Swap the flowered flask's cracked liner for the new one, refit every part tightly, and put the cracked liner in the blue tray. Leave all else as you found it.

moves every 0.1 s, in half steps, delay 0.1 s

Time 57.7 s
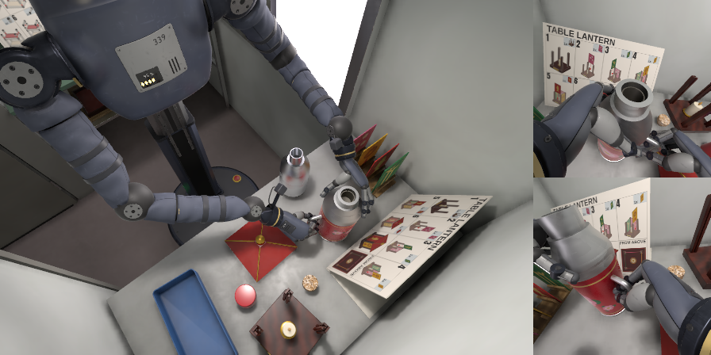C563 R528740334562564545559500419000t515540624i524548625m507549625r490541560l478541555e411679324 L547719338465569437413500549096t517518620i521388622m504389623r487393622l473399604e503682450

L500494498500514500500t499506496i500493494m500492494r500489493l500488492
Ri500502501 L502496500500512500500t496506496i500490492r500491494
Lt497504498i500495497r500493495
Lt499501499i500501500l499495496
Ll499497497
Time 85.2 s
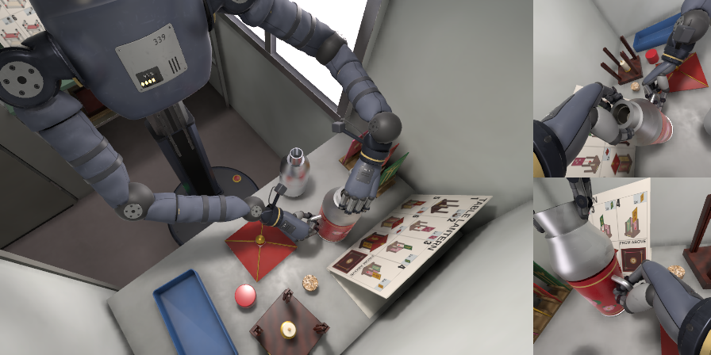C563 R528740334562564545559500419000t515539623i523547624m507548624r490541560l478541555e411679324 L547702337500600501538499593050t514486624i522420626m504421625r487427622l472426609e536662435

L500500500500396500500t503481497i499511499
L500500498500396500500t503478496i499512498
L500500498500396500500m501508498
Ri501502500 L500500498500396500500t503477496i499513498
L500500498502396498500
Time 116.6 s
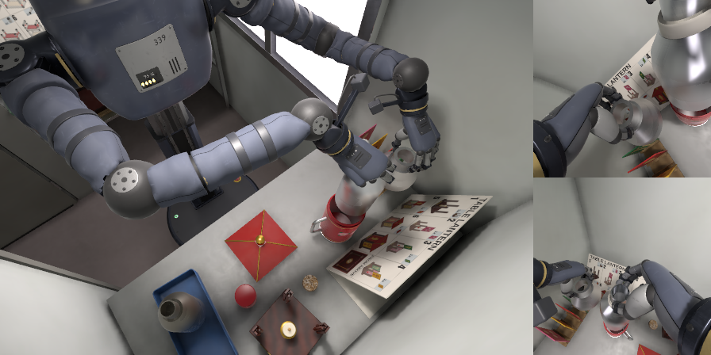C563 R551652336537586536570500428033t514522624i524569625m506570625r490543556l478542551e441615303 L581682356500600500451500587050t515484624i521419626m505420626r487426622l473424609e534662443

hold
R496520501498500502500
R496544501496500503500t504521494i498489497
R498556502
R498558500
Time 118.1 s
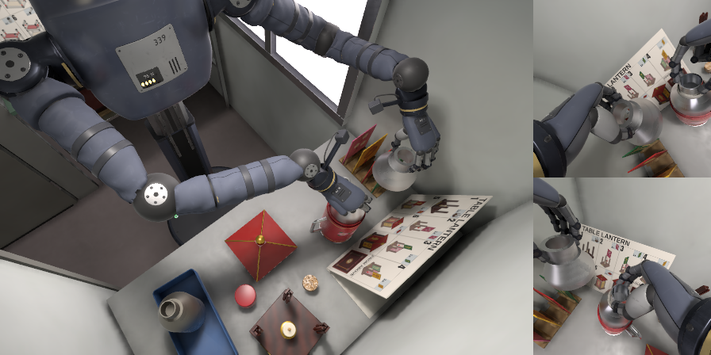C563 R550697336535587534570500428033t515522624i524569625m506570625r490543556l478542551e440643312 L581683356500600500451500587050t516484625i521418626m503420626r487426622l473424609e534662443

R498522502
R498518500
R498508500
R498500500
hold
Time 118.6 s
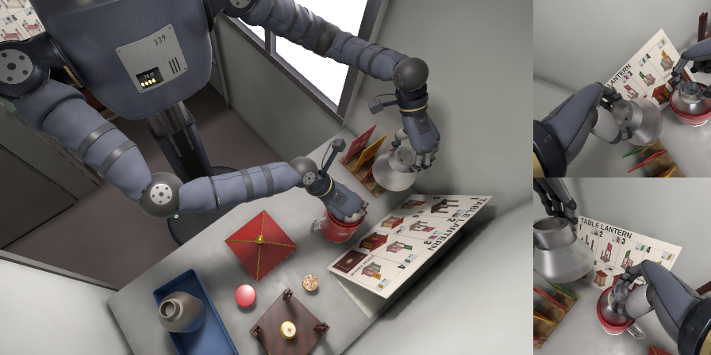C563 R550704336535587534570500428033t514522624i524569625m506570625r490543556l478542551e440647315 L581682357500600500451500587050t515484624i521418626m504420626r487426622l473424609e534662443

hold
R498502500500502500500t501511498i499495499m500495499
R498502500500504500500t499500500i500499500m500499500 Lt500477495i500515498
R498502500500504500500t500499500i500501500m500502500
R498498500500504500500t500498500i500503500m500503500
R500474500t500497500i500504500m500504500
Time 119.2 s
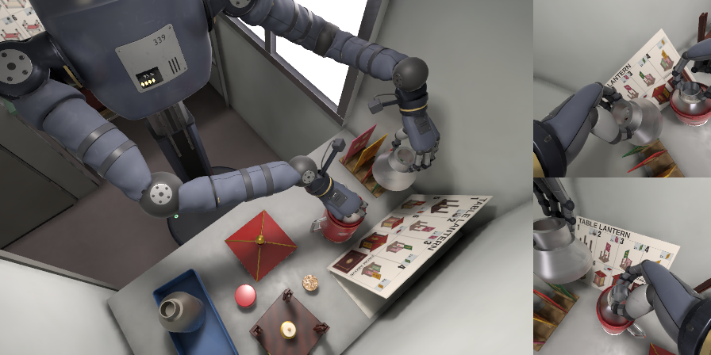C563 R550704336536587533568500427037t514520624i524570626m506572626r490543556l478542551e440648315 L581682357500600500451500587050t514484624i521419626m504420626r487426622l473424609e534662443

R496450498500502500500t500493500i500509500m500507500r500499502l500499501
R471452488504502497500t500493500i500510500m500508500r501497503l501498505
R443472477507504491500i500507500r500498506l500499503e441506438 L494498497
R422506466510506487500r500499504l501498503e419528437 L479494487500494500500t503477496
R416540463512506485500t501500500l501498503e405548452 L461490475500486500500
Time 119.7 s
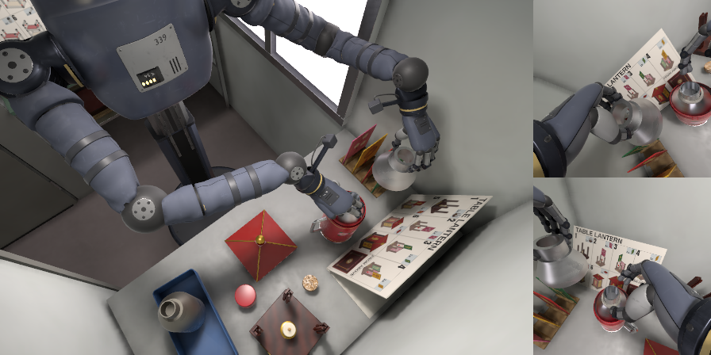C563 R543695333541584535565499424054t514512624i524581626m506581626r490540561l478540555e433646307 L581682356500600500450500587050t514484624i521419626m504420626r487426622l473424609e534662443

R422568466514504486500r500500502 L444488463500478500500
R433582471512504485500r500500502l500500502 L435488455500472500500
R446592477512506487500r500500502l500500502 L429490453500470500500
R458596483512506487500r500500502e440564531 L427490452500470500500
R469600488512506485500r500500502e454564545 L431492453500472500500
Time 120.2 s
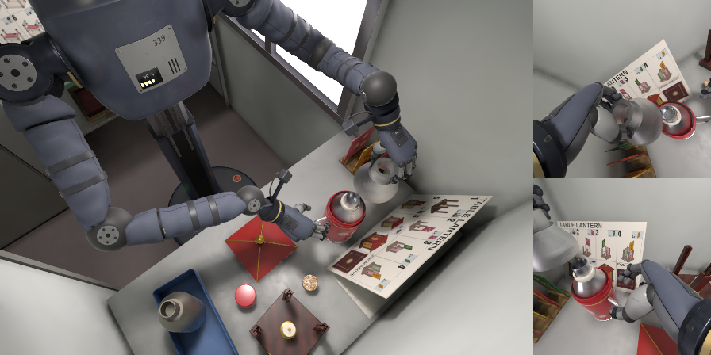C563 R525715325554574541561500421054t515512624i524582626m506581626r490540564l479539558e409663302 L564680345500600500431500573050t514484624i521419626m504420626r487426622l473424609e531667434

R479596491512506485500r500500502l500501501 L437494456500474500500
R488580496509504489500 L450500465500480500500
R494558499505504493500 L465506477500486500500
R498532502 L483506490
R500510502
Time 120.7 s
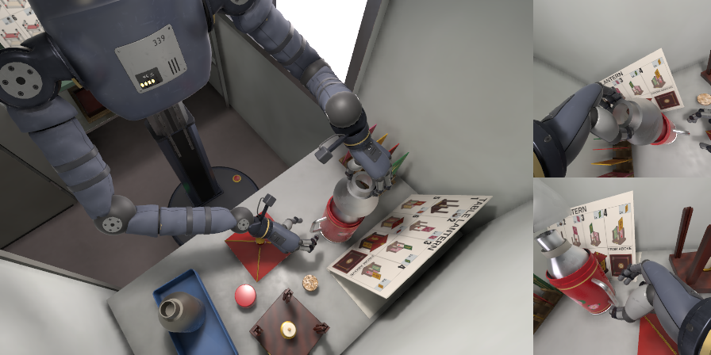C563 R521736324562564545558500419054t515512624i524582626m506581626r490540566l478539560e402677315 L550680336500600500419500558050t514484624i521419626m504420626r487426622l473424609e526672420

L500500502502500500500
hold
L498498498500500500500
hold
hold
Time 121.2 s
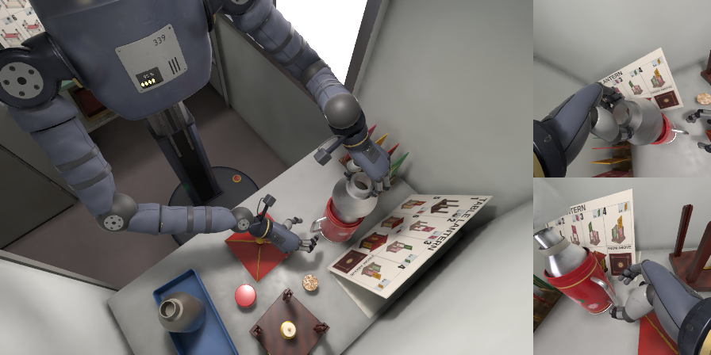C563 R521737324562564544558500418054t515512624i524582626m506581626r490540566l478539560e402678317 L550680336500600500418500558050t514484624i521419626m504420626r487426622l473424609e526673420

R518504514t500505500i499495500m500495500 L500502502502500500500
R535510529 L498508502504500499500
R542510534t500505500i500495500m500494500 L500528502
R539510527t500504500i500494500m500494500 L500550502
R527508522500500500500t500504500i500494500m500494500e534496520 L500562502
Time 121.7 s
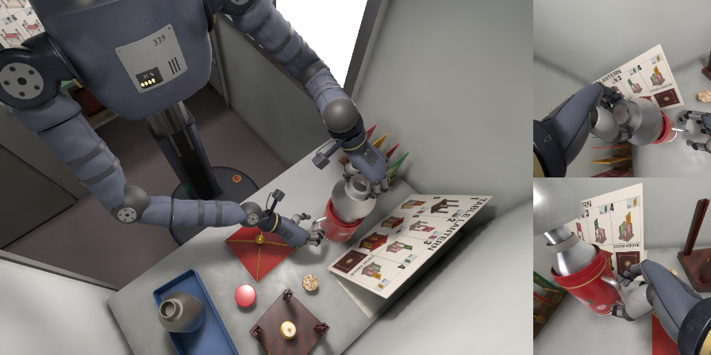C563 R528738329562564544558500419044t515517624i524576626m506575626r490540566l478539560e408679322 L550684336501600502418499558050t514484624i521419626m504420626r487426622l473424609e526673420

R516504514t500504500i500494500m500494500e523494509 L498562500500500500500
R507500505t500504500i500494500m500494500e512496504 L498550500
Rt500504500i500494500m500494500 L498534500
Rt500504500i500494500m500494500 L500524500
Rt500504500i500494500m500494500 L500522500
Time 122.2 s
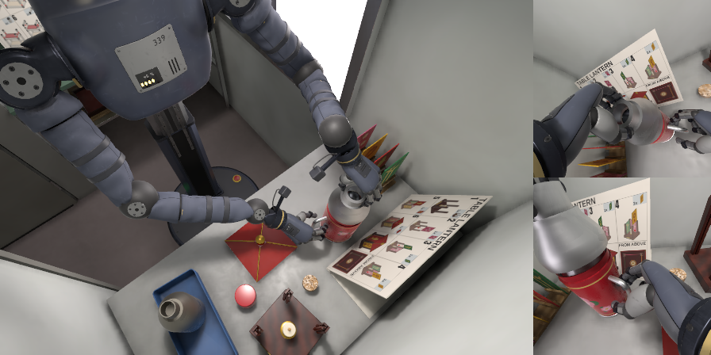C563 R531739331562564544558500418028t516523624i523566626m506566626r490540566l478539560e413678325 L550697337501600503418499558050t514484624i521419626m504420626r487426622l473424609e521677425

Rt499505500i500494500m500494500 L500522500
Rt499505500i500494500m500494500 L498520500
Rt500505500i500494500m500494500 L498512500
Rt500505500i500494500m500494500
Rt500505500i500494500m500494500 Lt504477495m501508498
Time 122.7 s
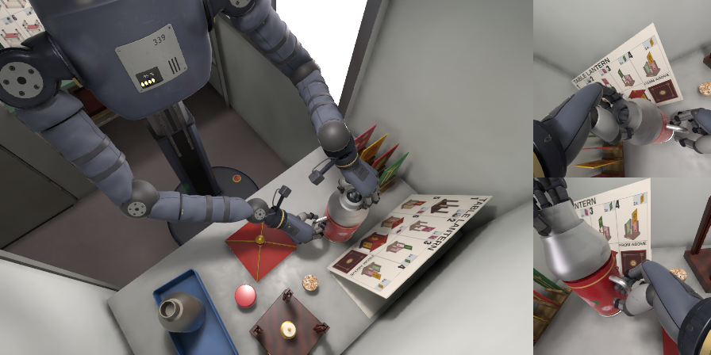C563 R531739332562564544558500418013t515530624i523558626m506557626r490540566l478539560e413678325 L550701337501600502418500558050t514485624i521419626m504420626r487426622l473424609e520678426

Rt500505500i500494499m500495499
Rt500505500
Rt500505500 Lt504475495i499515498
Rt500505500
R501500496t500505500
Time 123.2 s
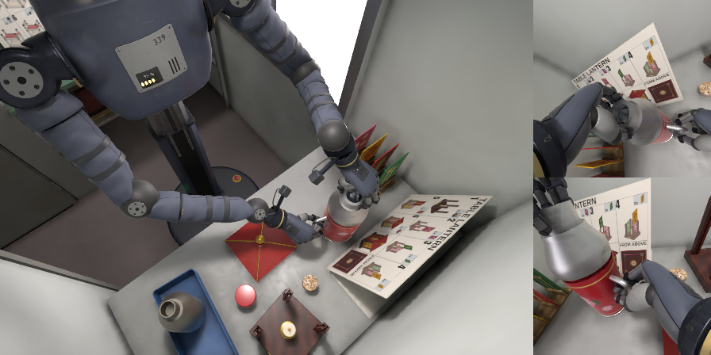C563 R531739332562564544558500419000t515538625i523550625m506550625r490540566l478539560e413678325 L550702337501600502418500558050t514485624i521419625m504420626r487426622l473424609e520678426

Rt500505498i500498499m500498499
Rt502518493i498492497m499492496r500500498l501500498
Rt502522490i497489496m499490494r500500497
Rt501512495i498494498m500494497r500500497l501501497
Rt500502499i499498499m500499500r500500497
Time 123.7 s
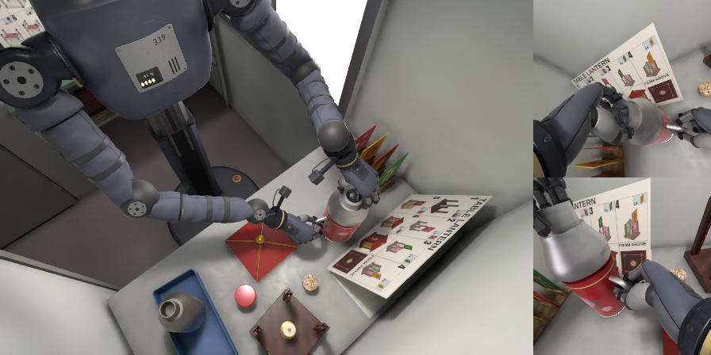C563 R531739331562564544558500419000t515543623i524549625m506548624r490540564l479539558e414678325 L550702337501600502418500558050t515485624i521419625m504420626r487426622l473424609e520678426

Rt500501499i499499499m500500501r500500497l500500498 L500502500498500502500
Ri500499500m499500500r500500497l500500498 L500502500496512501500
Rr500501498l500500498 L500502500498536502500
L498504500500562502500
Rt500503499m500499499 L500504502500582502500i499517497
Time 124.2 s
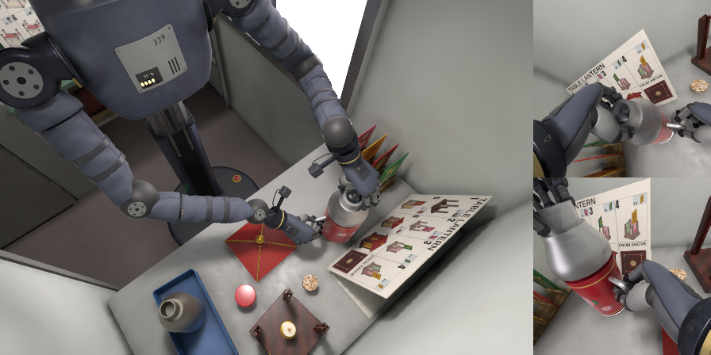C563 R531739331562564544558500419000t515541623i524550626m505549625r490541560l479540554e414678325 L550702336500600500430500572050t517484624i521418625m504420626r487426622l473424609e521676430

R500500500t500503500i499498499m501498500 L499502504500592502500t500475494
L499502504500596500500
Rl500500501 L499502504500596500500t500475494
Rt500504499 L499502504500596502500m501509498
Rt500505499 L500502502500598502500e524480455
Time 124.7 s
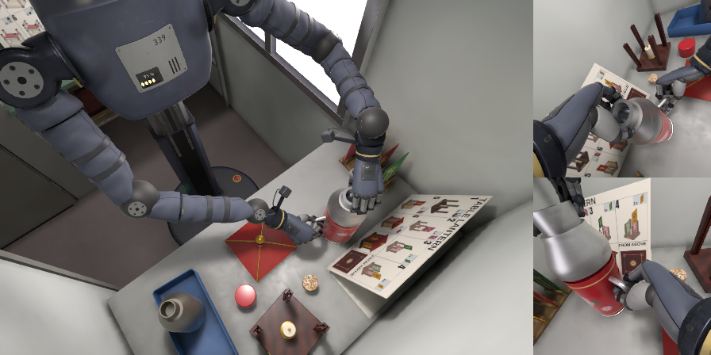C563 R531739331562564544558500418000t515540624i524549625m507549625r490541560l478540555e413678325 L550702337501600500509500600050t517483624i520417625m504419626r487426622l473424609e534664437

L500502502500598502500
L500502502502598502500t499476495
Ri499497499m499498499 L502502502502596500500
L500502500500596500500
L500500500500596500500
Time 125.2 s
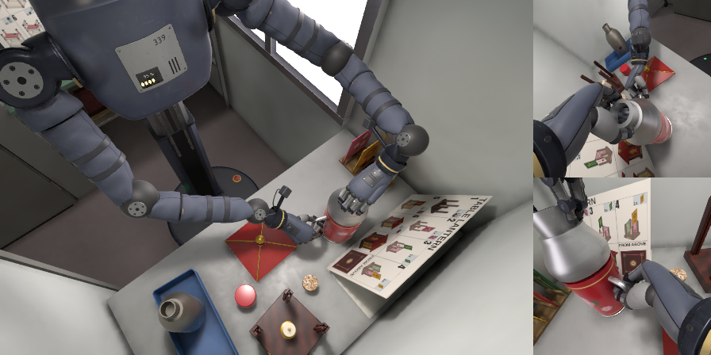C563 R531739331562564544558500418000t515541625i524550625m506549625r490541560l478540555e413678325 L551702337500600500584500555050t515484624i520418625m504419625r487426622l473424609e539658420

L500500500502588500500
L502500500502572500500
L500500500500548500500
L500498502500522500500
hold
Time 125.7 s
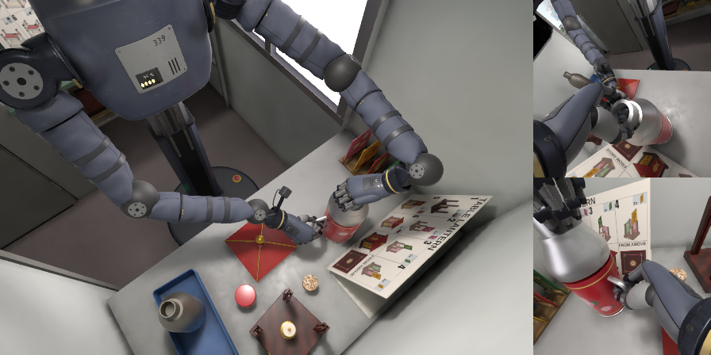C563 R531740331562564544558500418000t515541625i523549625m506549625r490541560l478540555e414678325 L551702337500600500600500493050t515484624i520418625m504420625r487426622l473424609e540651400

hold
hold
hold
L500500500500502500500t500487498i500508499m500504499
L500500500500504500500t501500500i499500500m500501500
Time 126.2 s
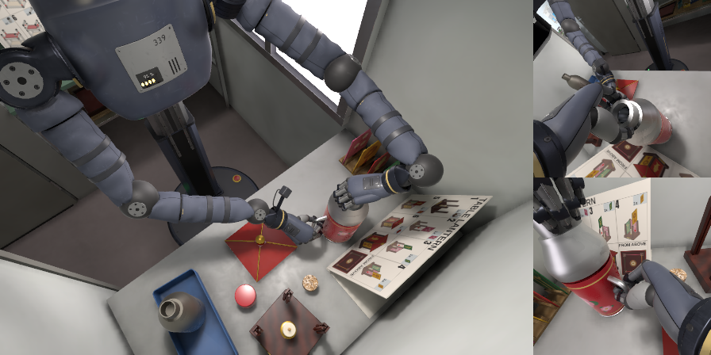C563 R531739331562564544558500418000t515541625i523549625m506549625r490541560l478540555e414678325 L551702337500600500600500493050t515484624i520418625m504420625r487426622l473424609e540651400

L498500502500506500500t500501500i500499500m500499500r500498500l500498500
L500500502500502500500t500502500i500497500m500497500r500497500l500497500e506490503
L500500502500476500500t500503500i500496500m500496500r500495500l500495500e513494526
Rt500503499i500499500m500500499r500500501 L500498500500446500500t500509500i500492500m500492500r500488500l500490500
Rt500504498i500498499m500498499r500500502l501500501 L498500502500422500500i501496500r500488500l500490500
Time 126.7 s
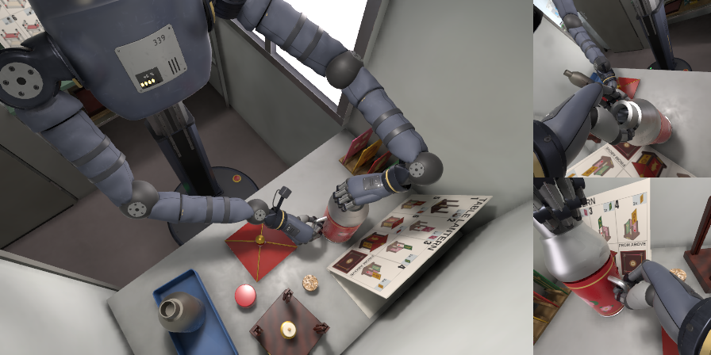C563 R531739331562564544558500418000t515541625i524550625m506549625r490541560l478540555e414678325 L551702337501600500600499503059t515488624i520414625m503416625r487421622l473419609e541649401

Rt500503499i500499499m500500499 L500500502500404500500t500505500i501500500m501497500
Rt500503499 L500500502498396500500l500498500
Rt500504499i499498499m500499499 L500498500498394500500m500501500l500499500
Rr500500499 L498498500498396500500m500501500e484520593
Rl500500499 L498500500498398500500
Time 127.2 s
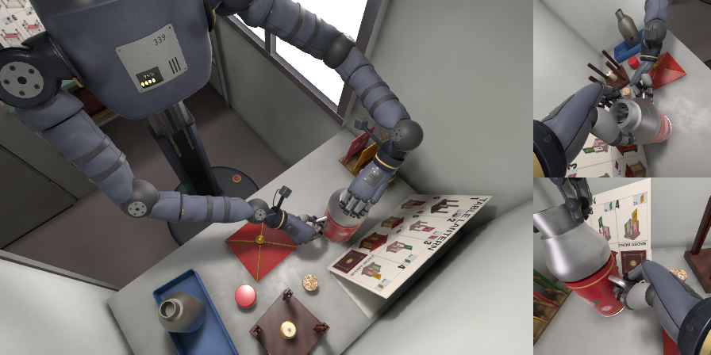C563 R531739331562564544558500419000t515542624i524550625m506550625r490541562l479540556e414678325 L551702337500600501558499581068t515495624i521412625m504411625r487411622l472410609e541656425

L498500498498400500500e461540553
L498498498498400500500e450556530
L498500500498396498500
L500500500500394498500
L500500498500394498500
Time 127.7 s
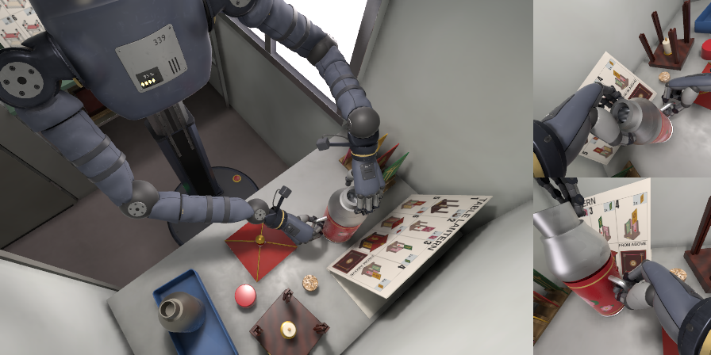C563 R531739331562564544558500418000t515542624i524550625m506550625r490541561l479540555e414678325 L551702337500600500467500594068t515495624i521412625m504412625r487411622l472409609e531666438

L500500498500394498500
L500500498500394498500
L500500498502394498500
L498500498502408498500
L498500500502426500500
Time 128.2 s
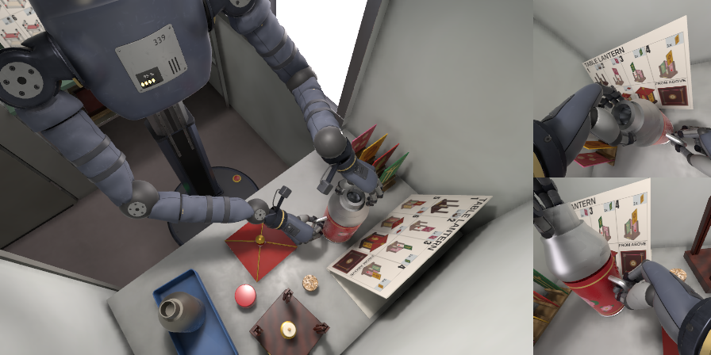C563 R531739331562564544558500418000t515542624i524550625m506550625r490541561l479540555e414678325 L551702337500600499406500533068t515495624i521412625m504412625r487411622l472409609e517680422

L498500500502456500500
L498500500504484501500
hold
L500500502502500500500
Lt500498500i500504500m500502500r500502500l500503500
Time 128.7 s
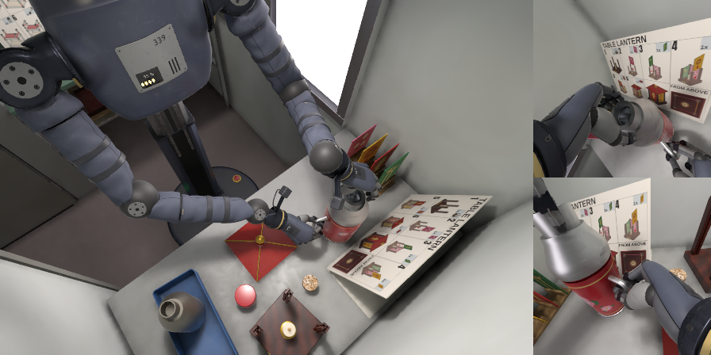C563 R531739331562564544558500418000t515542624i524550625m506550625r490541561l479540555e414678325 L551702337500600500400500498068t515495624i521412625m504412625r487411622l472409609e512682411

Lt500489500i500512500m500511500r500510500l500511500
Lt500488500m500512500r500511500l500511500
Lt500490500i500505500m500505500r500510500l500505500
Lt500498500m500501500r500506500l500504500
Lt502481498i500511499m500504499
